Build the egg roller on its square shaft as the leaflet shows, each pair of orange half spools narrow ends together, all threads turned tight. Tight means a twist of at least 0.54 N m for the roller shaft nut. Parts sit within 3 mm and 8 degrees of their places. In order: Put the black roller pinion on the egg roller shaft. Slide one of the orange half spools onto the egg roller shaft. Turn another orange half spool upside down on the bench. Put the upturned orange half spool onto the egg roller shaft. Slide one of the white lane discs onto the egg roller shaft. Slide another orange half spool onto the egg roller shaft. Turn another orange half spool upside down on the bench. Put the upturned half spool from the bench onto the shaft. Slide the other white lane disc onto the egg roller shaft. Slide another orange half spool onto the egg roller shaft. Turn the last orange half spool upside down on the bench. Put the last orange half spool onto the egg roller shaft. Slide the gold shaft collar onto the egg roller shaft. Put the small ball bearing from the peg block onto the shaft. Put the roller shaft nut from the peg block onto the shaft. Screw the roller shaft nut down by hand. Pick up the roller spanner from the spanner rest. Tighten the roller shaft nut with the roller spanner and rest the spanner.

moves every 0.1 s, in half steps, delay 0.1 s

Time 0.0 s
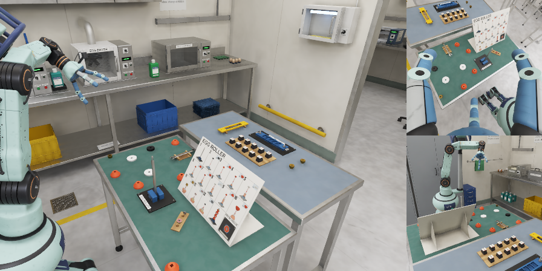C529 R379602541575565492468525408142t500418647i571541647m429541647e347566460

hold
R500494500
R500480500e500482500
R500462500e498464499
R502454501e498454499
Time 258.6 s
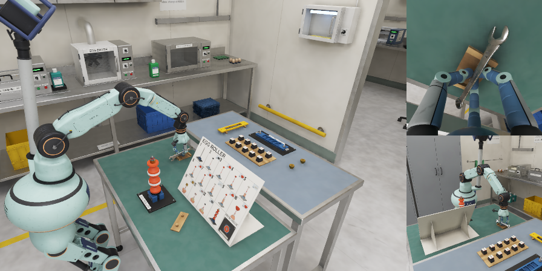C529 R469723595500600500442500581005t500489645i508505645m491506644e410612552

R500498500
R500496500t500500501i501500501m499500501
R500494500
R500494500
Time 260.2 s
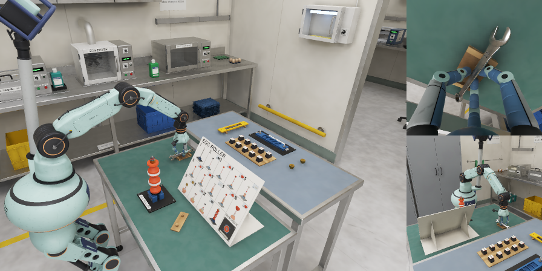C529 R469723595500600500442500581017t500483647i514508647m486508647e410612551

Rt500497500i503502500m497502500
hold
hold
hold
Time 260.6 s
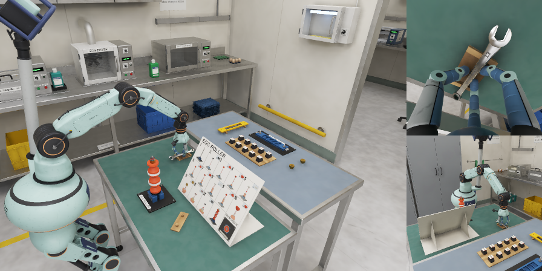C529 R469723595500600500442500581023t500480647i516510647m483510647e410612551

Rt500497500i503501500m497501500
hold
Rm498501500
hold
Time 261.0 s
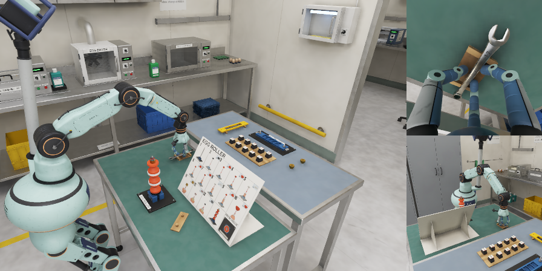C529 R469723595500600500442500581028t500478647i519511647m481511647e410612551

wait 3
R500502500502502501500t500506500i495497500m504498500
hold
Rt500506500i495497500m504498500
Rt500505498i493496497m506496497
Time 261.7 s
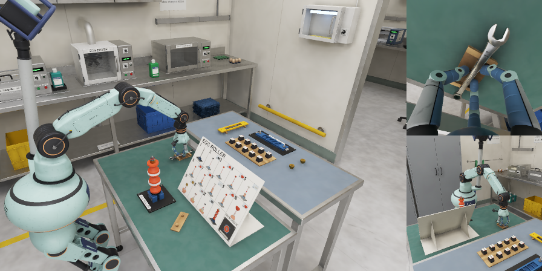C529 R469723595500600501442500582021t500482647i516509647m484510647e410612551

Rt500514493i483490489m517490490
Rt500519489i477486484m523486485
Rt500512493i486491490m514492491
Rt500506497i492496496m508496496
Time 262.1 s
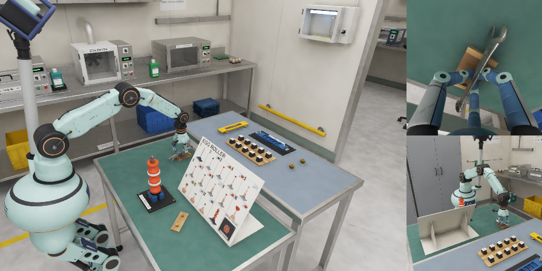C529 R469723595500600501442499582000t500493642i505502641m494502641e410612551

Rt500502500i496500499m504499499
Rt500498502i501502502m499502502
Rt500497502i503503503m497503503
hold
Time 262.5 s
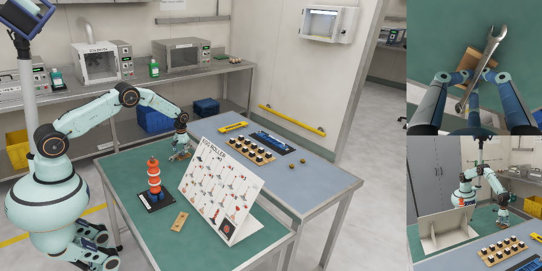C529 R469723595500600501442499582001t500490644i507503643m493504643e410612551

hold
hold
hold
hold
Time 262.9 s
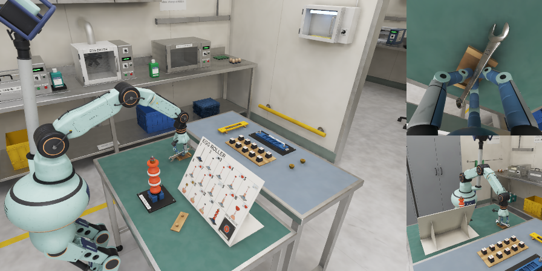C529 R469723595500600501442499582005t500489645i508505645m491506645e410612551

R500498500
hold
R500496500
R500494500t500501500
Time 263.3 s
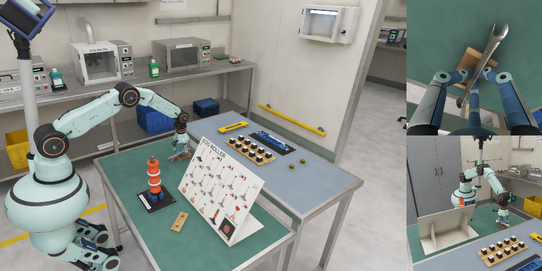C529 R469723595500600501442499582005t500488645i508505645m491506645e410612551

R500492500
hold
Ri499499500m501499500
hold
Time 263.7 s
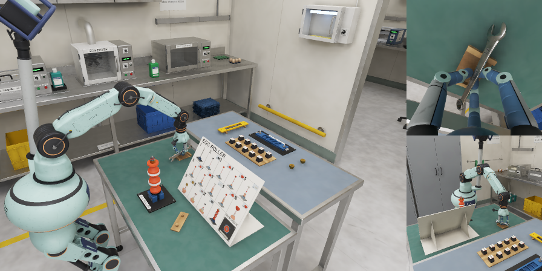C529 R469721595500600501442499582005t500489645i509505645m491506645e410611551

hold
R500502500i501500500m499500500
R500506500t500500501m498501501
Ri502501501
